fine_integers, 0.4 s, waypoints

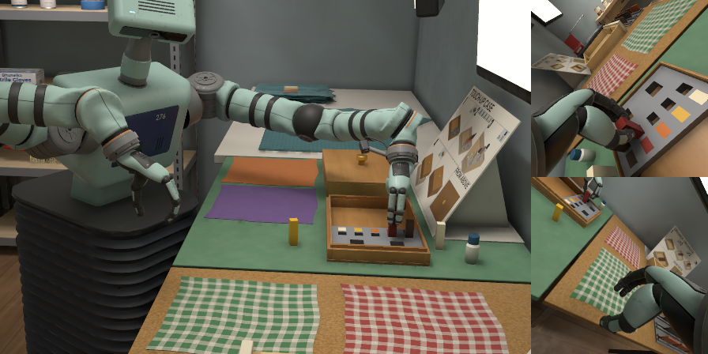R 486 -300 142, 0 0 -100, 96 30 0, 44, tips 13 11 104, 20 67 105, 5 68 105. L 743 120 68, 1 -2 -100, -52 85 -2, 12, tips 14 -25 104, 21 -50 105, 6 -50 105. Base. Camera 1278 -1058 553, -56 77 -30, 80 59 1
48588,-29992,14217,18634,25285,-2,4367,1271,1127,10419,1979,6722,10507,521,6786,10499,74344,12034,6789,-8507,30207,-298,1163,1399,-2542,10435,2060,-4975,10536,578,-4954,10523,0,0,0

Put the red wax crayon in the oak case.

48595,-30037,14206,18630,25286,12,4404,1281,1097,10422,1977,6738,10509,519,6760,10540,74812,11806,6063,-8739,30692,285,0,1517,-3540,10141,1972,-4525,10433,537,-4497,10335,-2,1,1
